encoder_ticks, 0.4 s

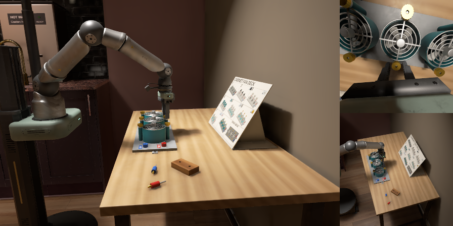R joints 32 51 46 89 -41 58 -170, 617 -29 92, 0 -1 -100, -27 96 -1, 33. Torso joints 532. Camera 559 -1179 374, 7 97 -23, 100 -7 -2
2415,2623,2568,3065,1578,2706,118,33,532

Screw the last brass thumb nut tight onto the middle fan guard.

2416,2626,2572,3063,1573,2709,95,0,532
